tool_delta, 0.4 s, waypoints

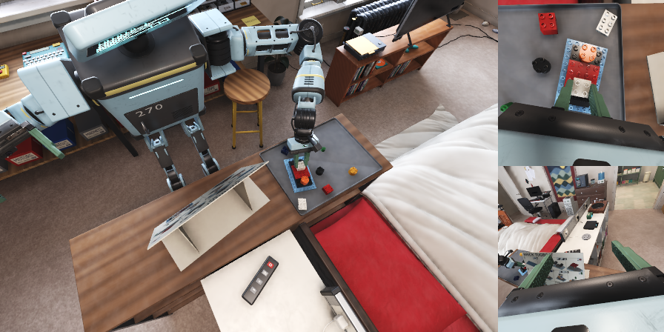R -429 407 207, 75 34 -56, -59 -2 -81, 110. L 222 833 473, 8 93 -37, -98 0 -21, 30. Base. Camera 896, 1 87 48, 100 -1 0

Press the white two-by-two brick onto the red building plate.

R500500500 L494500515501499500470 B500500500
